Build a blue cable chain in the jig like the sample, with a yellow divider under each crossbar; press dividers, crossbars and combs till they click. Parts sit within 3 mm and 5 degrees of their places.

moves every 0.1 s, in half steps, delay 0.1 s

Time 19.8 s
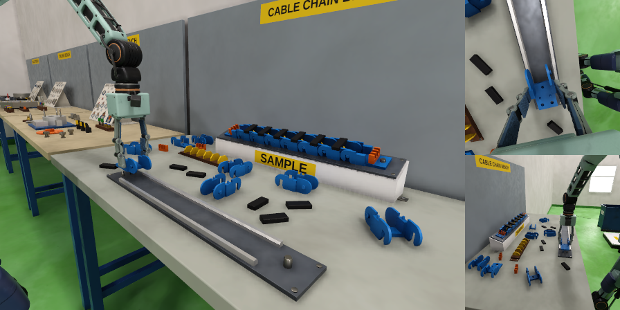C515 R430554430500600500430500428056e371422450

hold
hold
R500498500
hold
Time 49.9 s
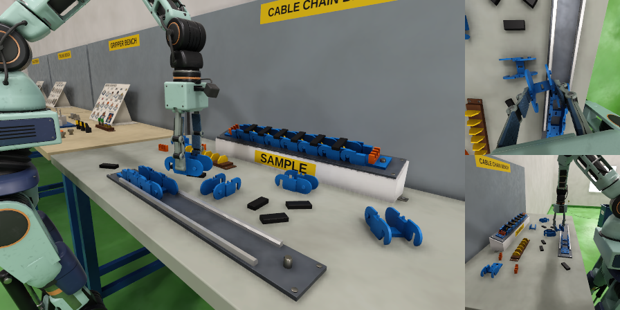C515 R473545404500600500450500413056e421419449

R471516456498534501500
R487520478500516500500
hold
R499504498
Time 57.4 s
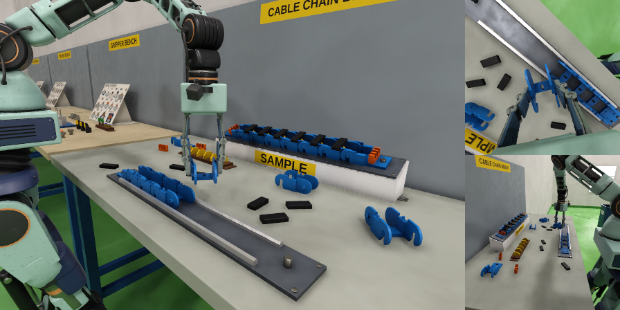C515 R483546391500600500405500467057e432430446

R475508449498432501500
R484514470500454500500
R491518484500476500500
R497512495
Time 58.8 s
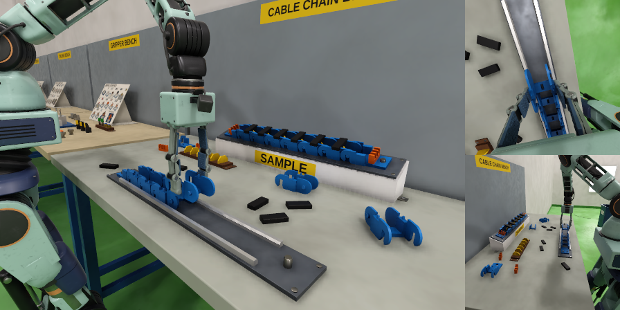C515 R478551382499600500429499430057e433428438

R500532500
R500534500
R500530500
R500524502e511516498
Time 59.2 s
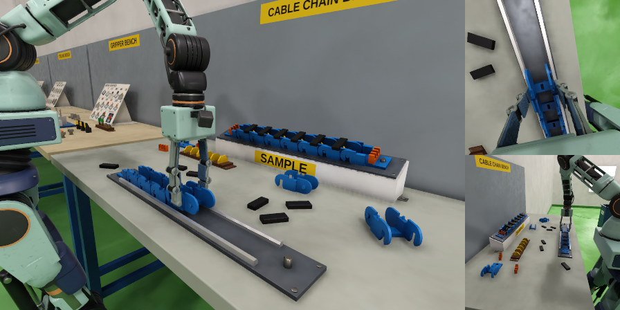C515 R478558382499600500429499430057e436432437

R500516500e508512502
R500508500e504506499
R500502500e500502498
Re500502500
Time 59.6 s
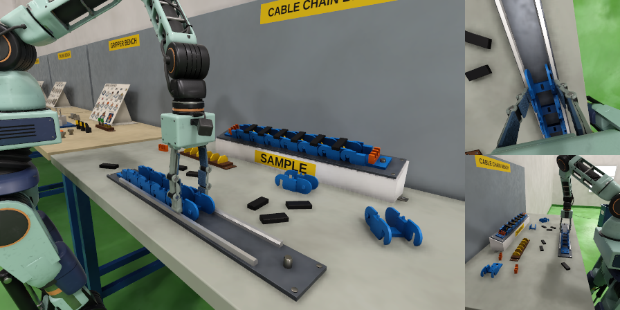C515 R478560382499600500429499430057e437434436

R500502500500500500500
hold
R500502500500500500512
hold
hold
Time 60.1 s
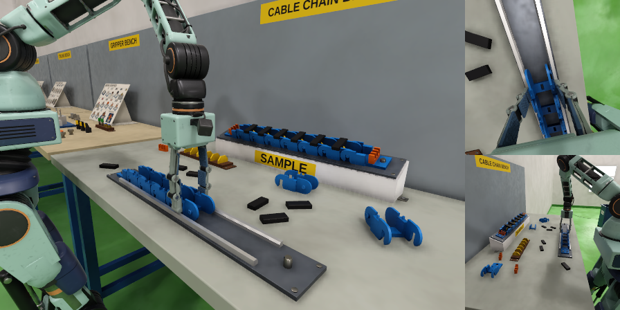C515 R478561382500600500429500430058e437434436

hold
hold
hold
R500490500
R500478500
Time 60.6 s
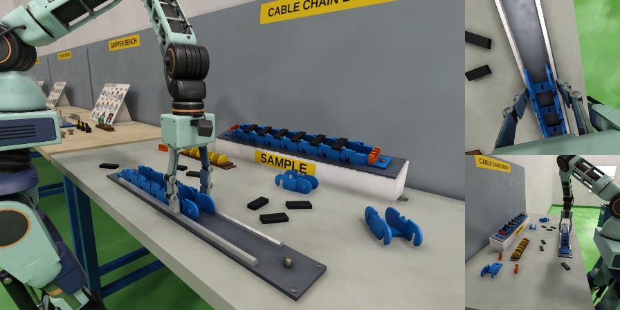C515 R478561382499600500429500430069e437433436

R500462500
R500452500
R500458502
R498472500
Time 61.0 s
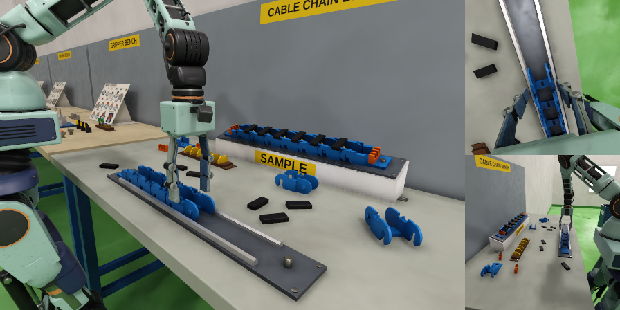C515 R478553382500600500429500430069e434430437

R500486500
hold
hold
hold
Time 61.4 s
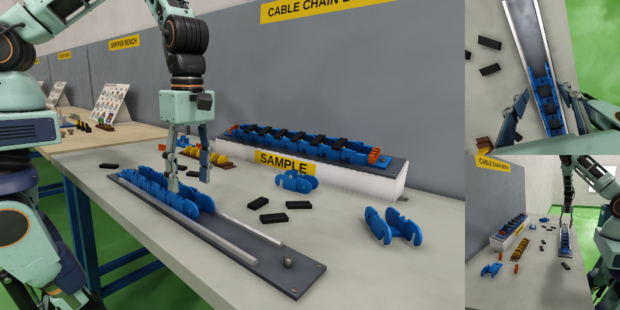C515 R478549382500600500429500430069e432428437

hold
B500497500
B500493500
B500488500
B501484500
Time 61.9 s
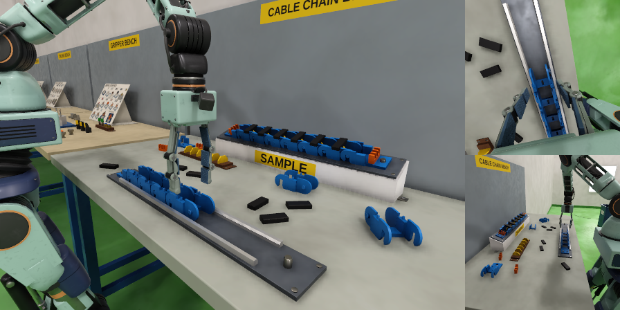C515 R479549381500600500429500430069e434428437

B502479500
B502475500
B502472500
B502469501
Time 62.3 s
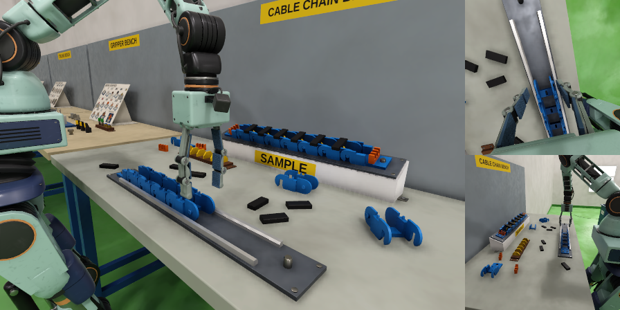C515 R487549374500600500429500430069e440428431

B502466501
B502465500
B502464500
B503463500
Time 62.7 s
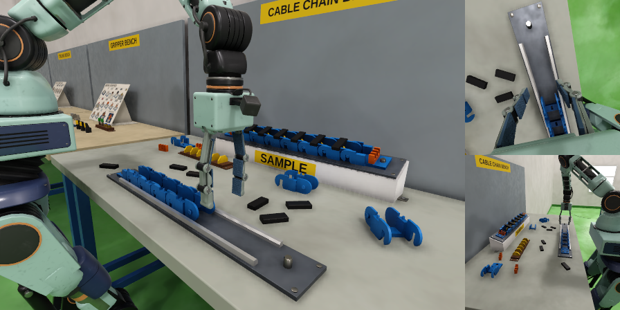C515 R499549363500600500429500430069e454428419

B503463500
B503464500
B502466500
B502468500
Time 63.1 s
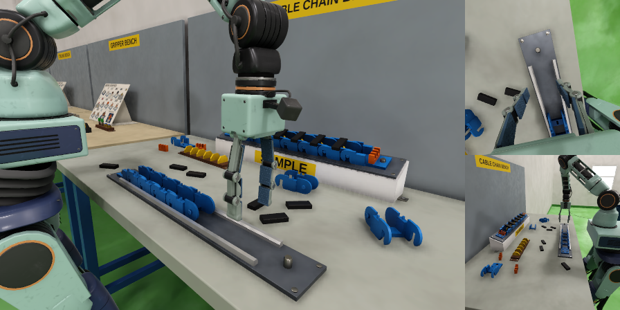C515 R510549354500600500429500430069e463428411

B502471501
B502473501
B502478500
B501482500
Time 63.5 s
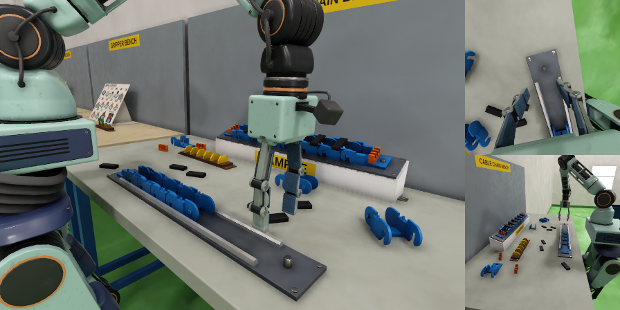C515 R520549346499600500429500429069e473428402

B501486500
B500491500
B500496500
hold
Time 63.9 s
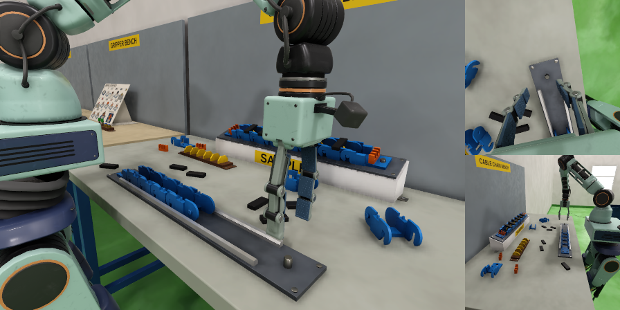C515 R524549343499600500429500429069e478428398

hold
hold
hold
R505496515500500500507
R510490537
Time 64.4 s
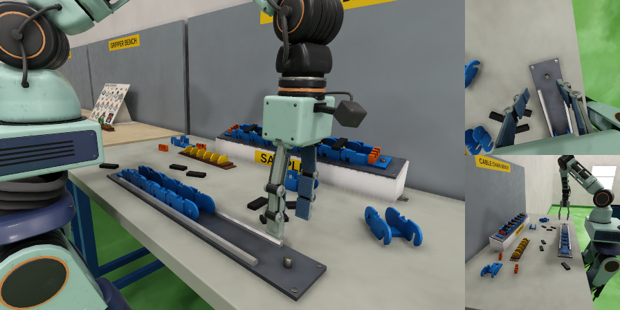C515 R524549343500600500429500429069e478428398

R518482570500498500500
R527476595
R531472612500496500500
R531472614500496500500e469498561
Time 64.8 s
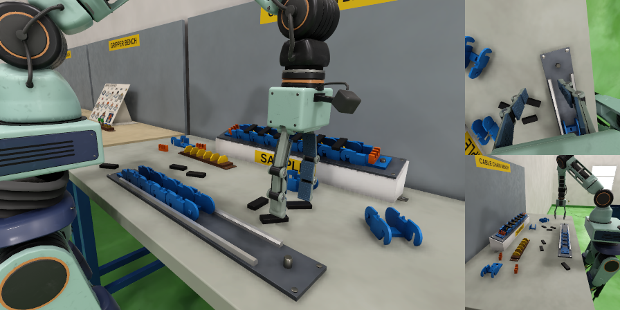C515 R528546357500600500430500429076e474426406

R533472619e472502559
R532472617500498500500e473504551
R534470617502496500500e475506545
R532472617502496500500e480510542
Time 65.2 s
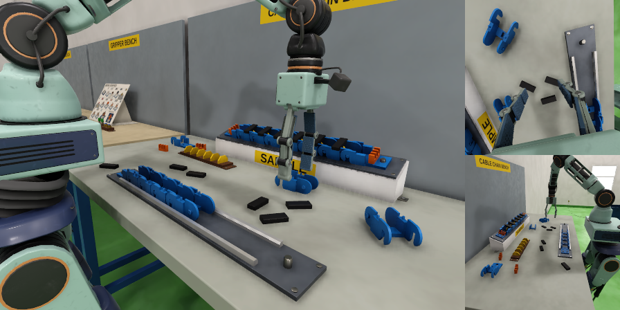C515 R535540382500600499431499427076e467426419

R532472617502496500500e483514539
R532476615
R529496610500496500500
R526524597
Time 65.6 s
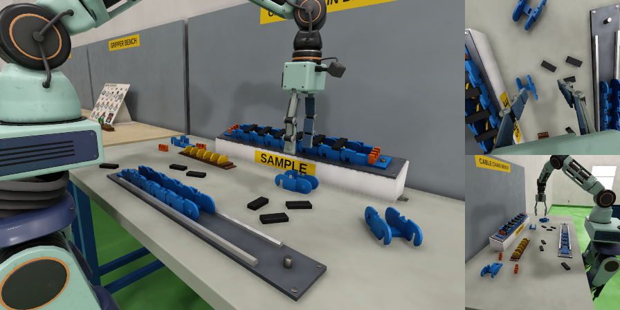C515 R543533410499600500433499425076e464431429

R518564570502498499500
R512590536
R506576510
R501548502
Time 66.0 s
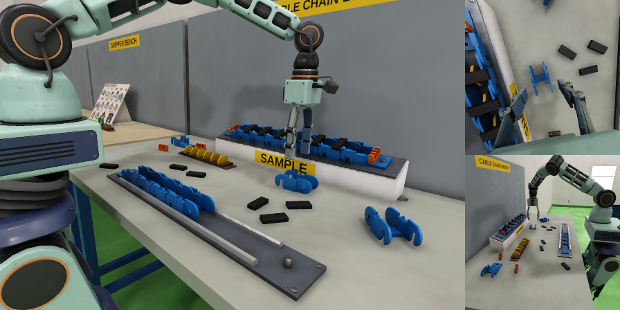C515 R547548423499600499434499424076e468441433

R500522500
hold
R500500498
hold
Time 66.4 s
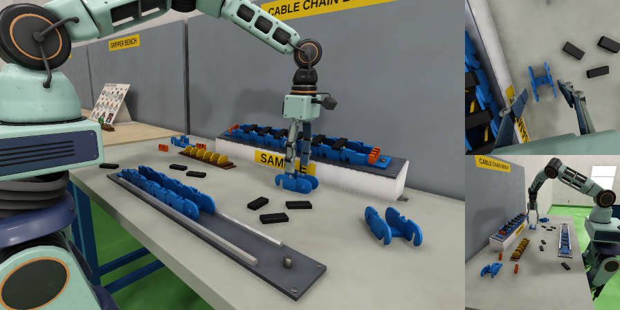C515 R547552423500600500434500424076e469442433

hold
hold
R500510498e501510506
R502520499
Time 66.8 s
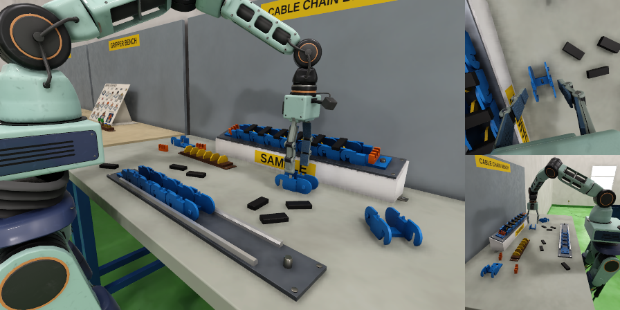C515 R547552423500600500434500424076e469442433

R502536499
R500546500500502500490
R500540500
R500526500500500500500
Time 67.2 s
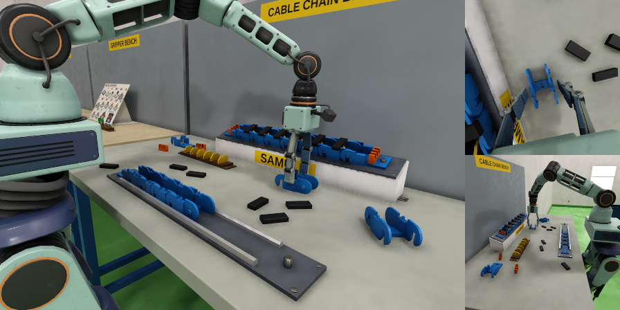C515 R547560422500600500434500425070e471446434

R500512500
hold
hold
R500500500500500500460
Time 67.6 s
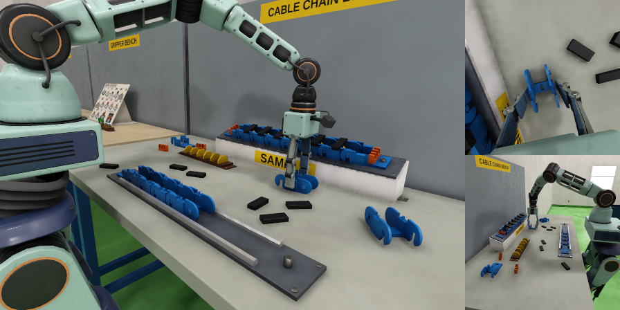C515 R547562422500600500434500425066e472448434

R500500500500500500460
R500500500500500500460
R500500500500500500460
R500500500500500500490
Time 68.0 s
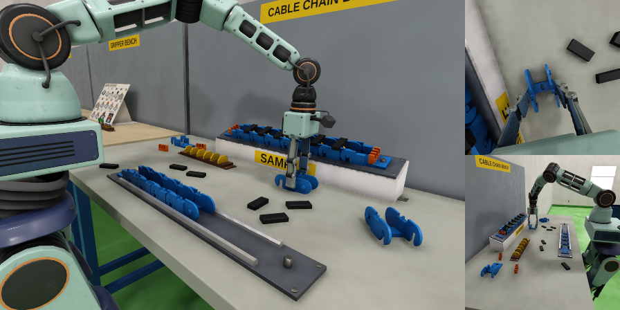C515 R547562422500600500434500425057e472448434

R500500500500500500490
R500500500500500500490
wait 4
R500484500
R493470494
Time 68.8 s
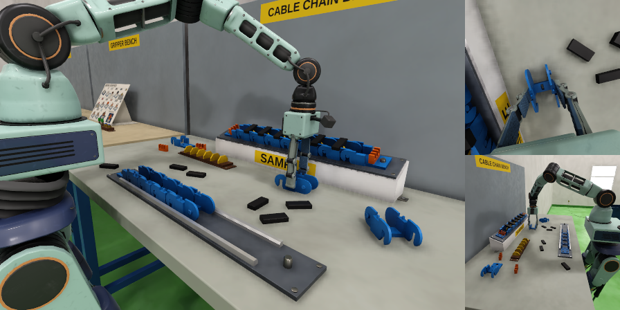C515 R547561422500600500434500425056e471447434

R472460473
R448460451500502500500
R431464434e463438489
R421472426500504502500
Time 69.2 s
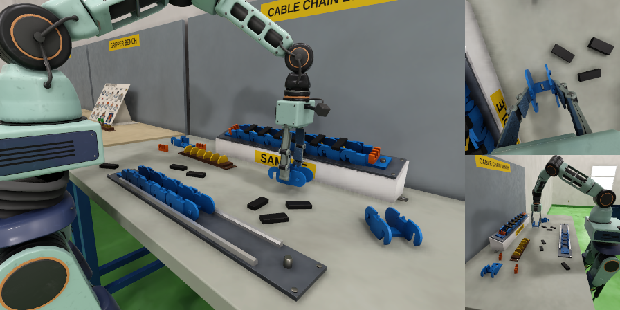C515 R539554415501600501433501425056e467439433

R419478425
R419478423
R419478423498502501500
R419478423498504501500e468452472
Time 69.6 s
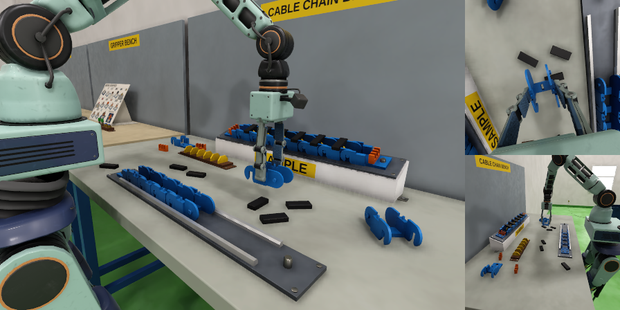C515 R521549399501600501432501427056e459425427

R418478423e471456468
R419478423499504504500
R420480421
R421484424500504502500
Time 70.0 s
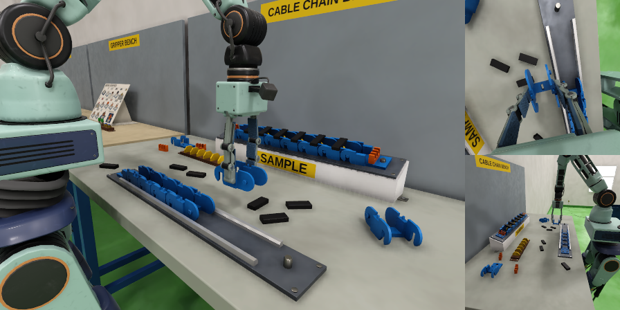C515 R504544382500600500430500429056e452414419

R433506437
R453528454
R477534474
R492526490
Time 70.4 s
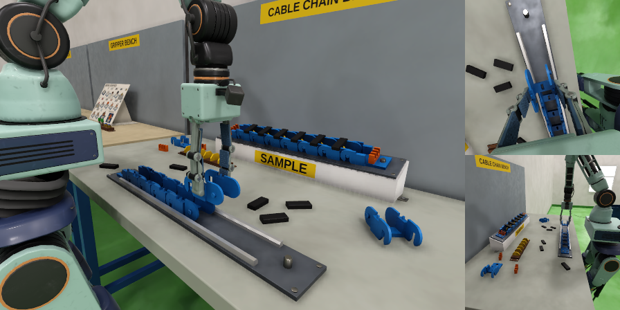C515 R490547370500600501429500429056e452408409

R497514497
R500504500
hold
hold
hold
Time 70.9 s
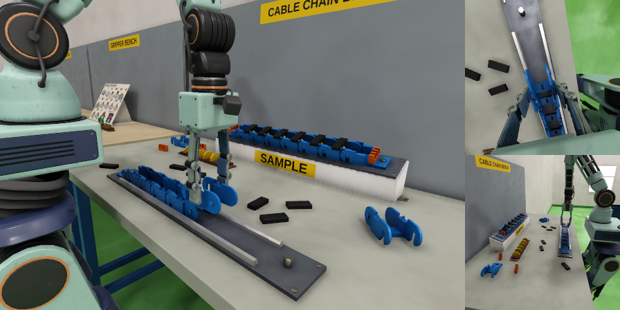C515 R490549370499600500429500429056e453409409

R502502500
R503508503
R504518501
R502526500
R500530500e524518502
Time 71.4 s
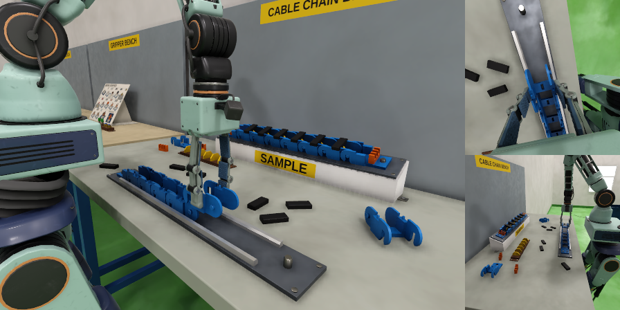C515 R490553370499600500429499429056e457411409

R500530500
R498528500
R500522500
R500516500
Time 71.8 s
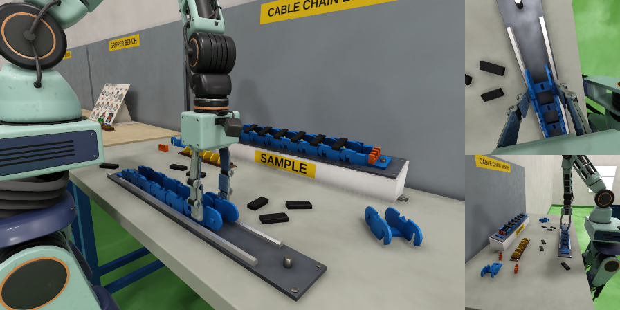C515 R490559370499600500429499429056e461414409

R500508500
hold
R500502500
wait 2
R500502500500500500512
hold
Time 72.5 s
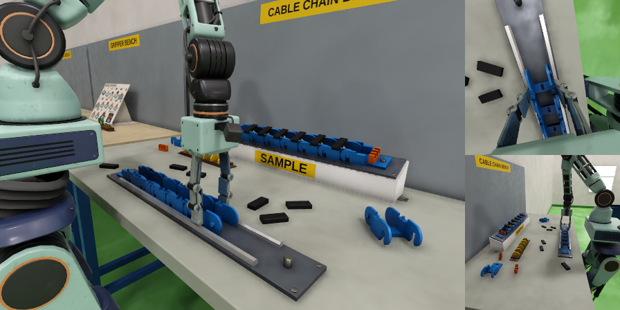C515 R490560370499600500429500429056e463415408

hold
hold
hold
hold
R500482500
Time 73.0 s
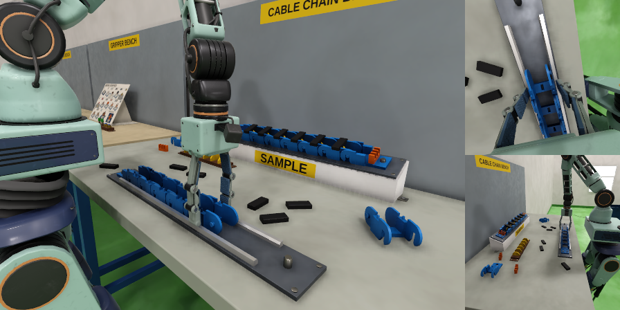C515 R490560370499600500429500429069e463416408

R504462501500498500507
R520446501500484500500
R544444498500466500500
R571462496500448500500
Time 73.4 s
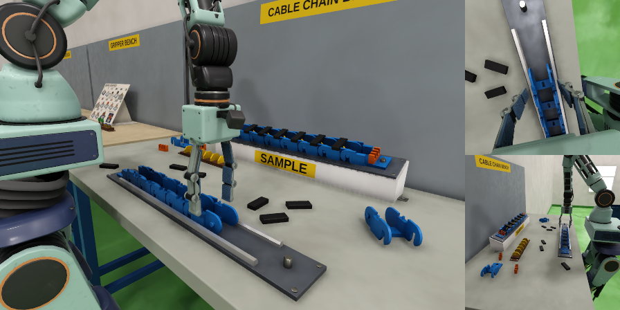C515 R492553370500600500433500426076e457412409

R587486496498436500500
R596498494498430500500
R596500496500430500500e546532486
R594500495500430498500e547532482
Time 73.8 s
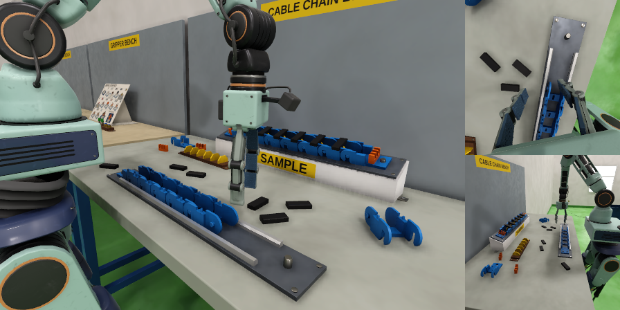C515 R510548369499600500471499404076e462414407

R592500495500430498500e542530477
R594498493500430498500
R592498495500432498500
R591498497500432498500
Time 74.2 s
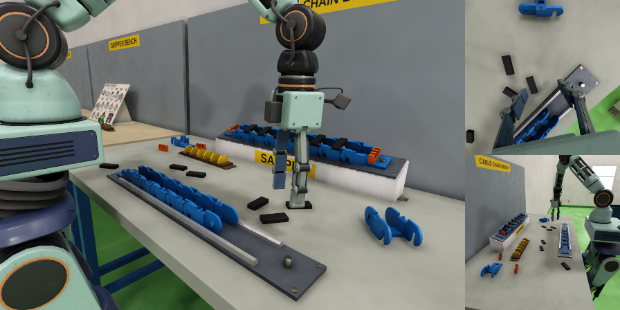C515 R530548368499600500525500403076e472422402

R594500495499432498500
R596500496499430498500
R594500495500430498500
R592500495500432498500
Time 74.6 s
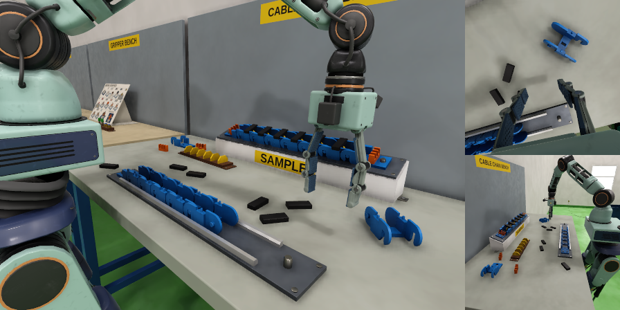C515 R551548367499600500571501429076e482432395

R592500495500432498500
R589502496501434496500
R581506495501440496500
R556514497500458498500
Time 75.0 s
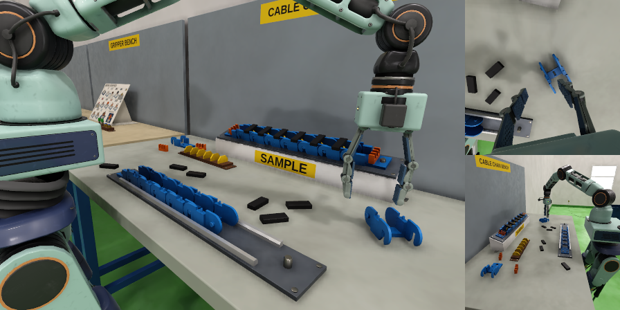C515 R571548366499600500597501474076e491447386

R531520499500478498500
R514514501
hold
hold
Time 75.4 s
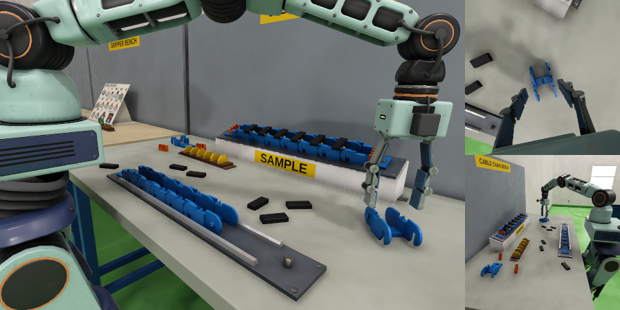C515 R579552365499600500600501495076e496459381

hold
hold
R502510500
R502522500
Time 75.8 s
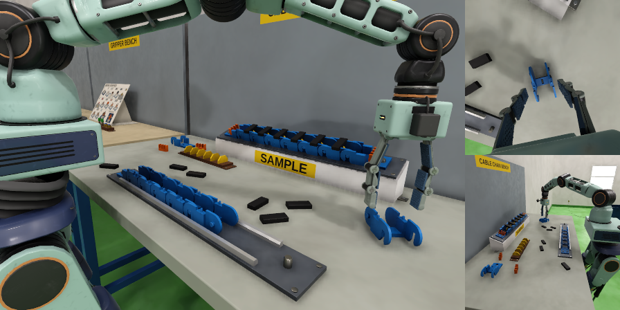C515 R579552365500600500600500495076e496458381

R502540500
R502546500500500500490
R500540502
R500528502
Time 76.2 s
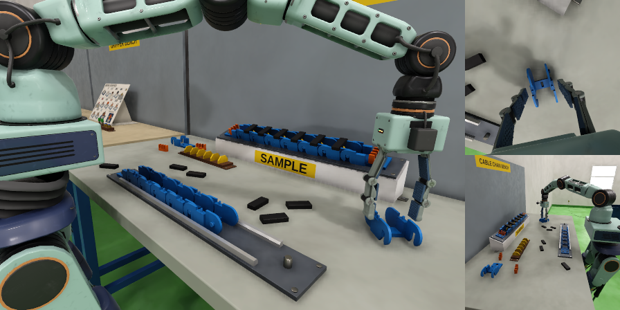C515 R579560365499600500600501495074e497464381

R500514500
hold
hold
R500498502500500500460
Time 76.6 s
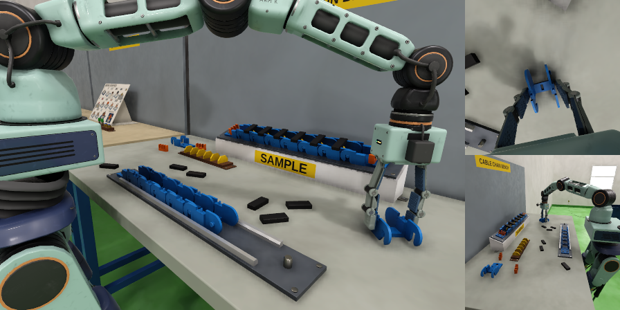C515 R579563365499600500600501495066e497465381

R500500502500500500460
R500500500500500500460
R500500500500500500490
R500500500500500500490
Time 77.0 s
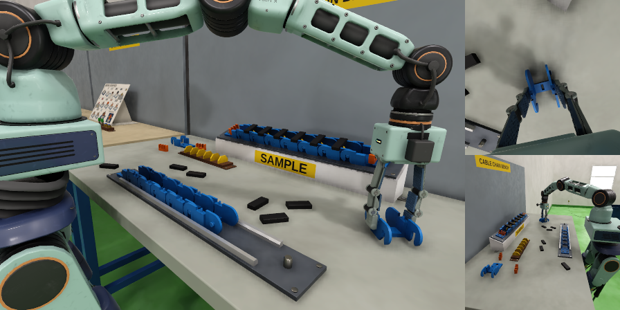C515 R579563365500600500600501495057e497465381

R500500500500500500490
hold
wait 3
R498486500500502500500
R492470498500506500500e490470514
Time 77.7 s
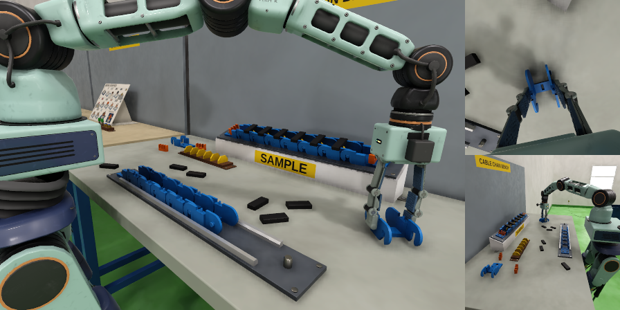C515 R579562365499600500600501494056e497464381

R470460497500526498500
R444462495500548500500
R428470493500562502500
R420480491500568502500
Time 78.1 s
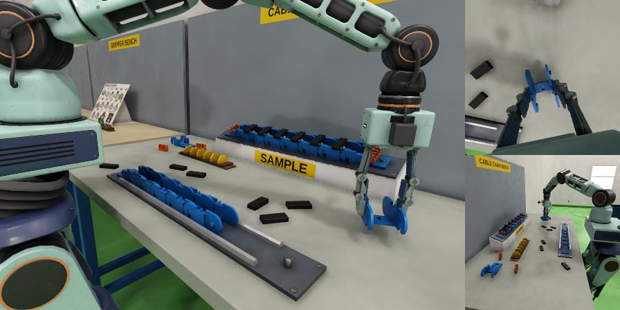C515 R568554364501600500593499463056e491447387

R418486491500570502500
R416484490500572502500
R420482491500568502500e464450532
R419484493501568502500e464456532
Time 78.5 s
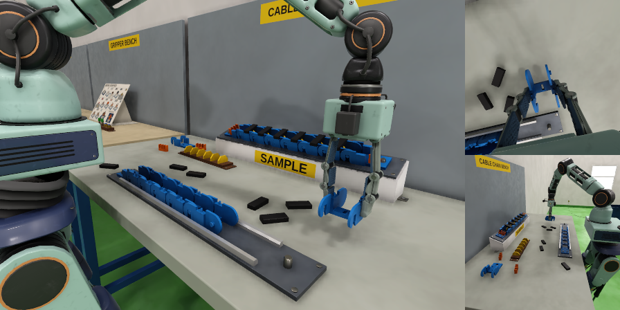C515 R553551363501600500566499425056e485435392

R417484493501570502500
R420486491499570504500
R420486491499570504500
R418484491501570502500
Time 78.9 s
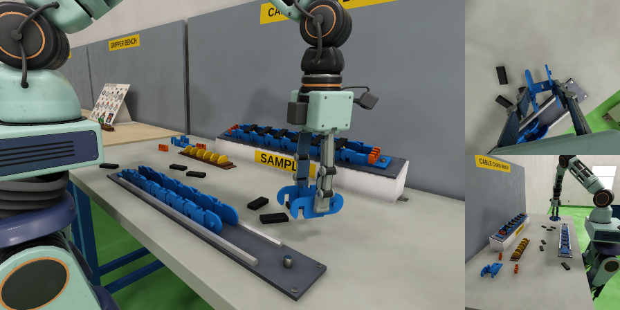C515 R532547361500600499511499401056e474423400

R418484491500568500500
R418484491500570502500
R417484493500572502500e461474526
R422488492501568502500e466480523
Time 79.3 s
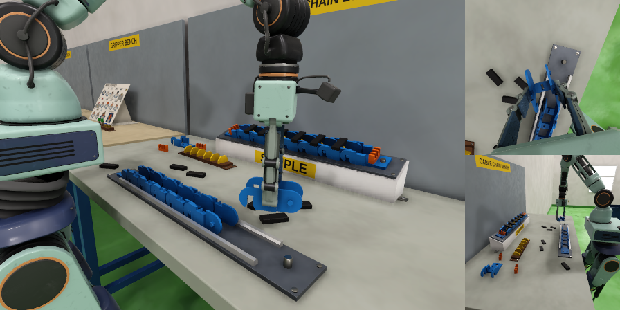C515 R517544359501600499465500406056e466417402

R430506492500560502500
R446522493500546502500
R468530497500528502500
R488526497
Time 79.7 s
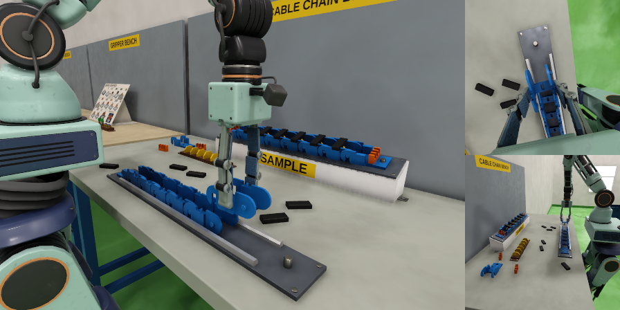C515 R503547358500600499430499429056e462414406

R496516499500502500500
R500504500
hold
hold
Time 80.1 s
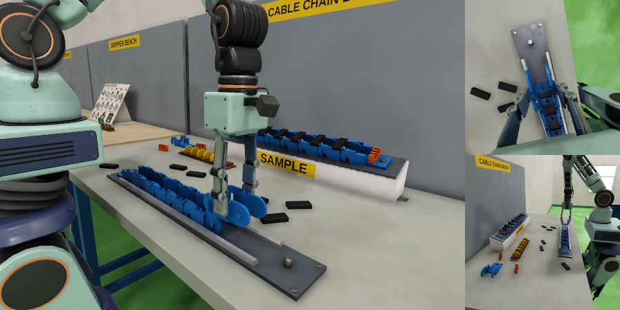C515 R502549358500600499429499430056e463415405

hold
R502504500
R504508501
R502518500
R500526502
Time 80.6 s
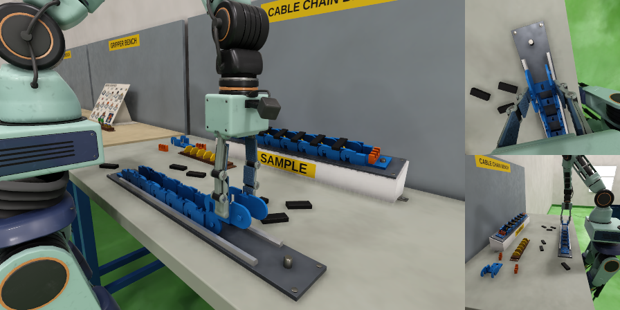C515 R503550358500600499429499429056e464416405

R500530502
R500532500
R500530500
R500522500
